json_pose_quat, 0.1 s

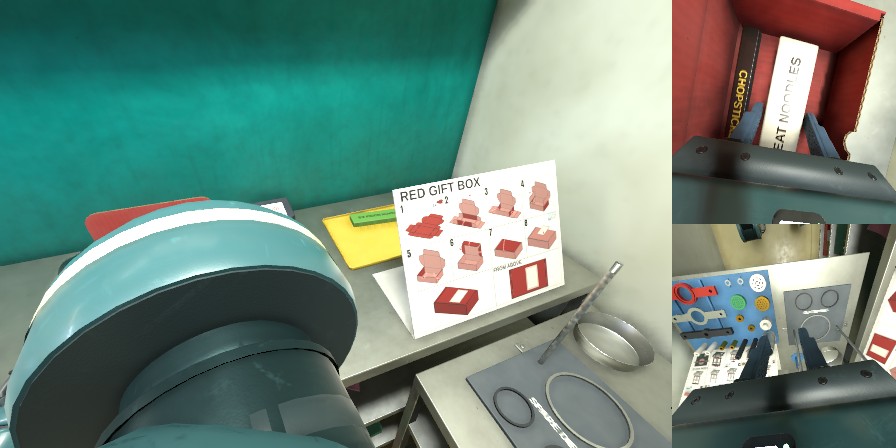R 399 -38 254, 9 0 -100, 0 100 0, 40. L -37 512 20, 41 -6 -91, -13 -99 0, 57. Base. Head 63 35. Camera 69 78 518, 37 73 -58, 89 -45 0
{"right": {"position": [0.399, -0.038, 0.254], "rotation": [0.045, -0.001, 0.999, -0.001], "gripper": 0.040}, "left": {"position": [-0.037, 0.512, 0.020], "rotation": [0.015, 0.975, -0.065, 0.211], "gripper": 0.057}, "base": [0.000, 0.000, 0.000], "head": [1.100, 0.619]}

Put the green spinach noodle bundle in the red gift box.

{"left": {"position": [-0.037, 0.512, 0.029], "gripper": 0.064}}
